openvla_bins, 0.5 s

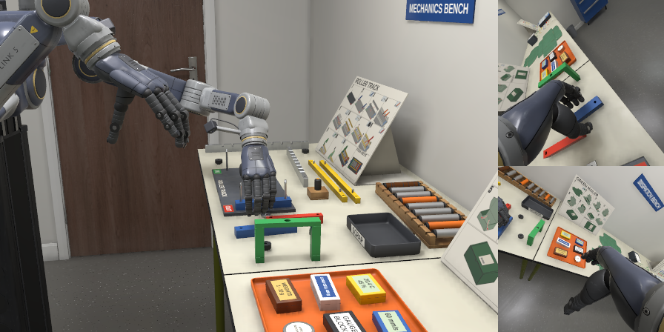R -164 -46 903, 1 96 28, 99 2 -12, 96, tips 15 -12 123, 21 106 124, 4 106 125, -13 107 122, -28 104 102. L 3 91 1295, -1 96 28, -11 -28 95, 46, tips 15 -16 125, 21 -78 126, 4 -77 125, -12 -77 122, -28 -80 110. Base. Camera 511, -2 -96 -28

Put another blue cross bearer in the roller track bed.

128 128 128 128 128 128 255 128 128 128 128 128 128 128 128 128 128 128 128 128 128 128 155 148 123 129 124 124 123 128 128 128 128 128 128 128 128 128 128 128 128 128 128 128 128 128 128
